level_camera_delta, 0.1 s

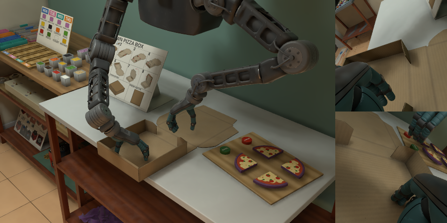R -146 917 1295, 1 100 0, 99 -1 12, 96, tips 16 -10 123, 21 104 125, 5 104 124, -13 105 121. L 62 823 1354, 14 99 -5, 94 -15 -29, 49, tips 15 -15 124, 21 -79 126, 4 -78 125, -13 -79 122. Base. Camera 1793, 0 49 87, 100 0 0

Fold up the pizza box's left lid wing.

R499510502500501501500t500500500i500500500m499500501 L526507547499517496501t500500500i500500500m500500500r500500500 B500500500
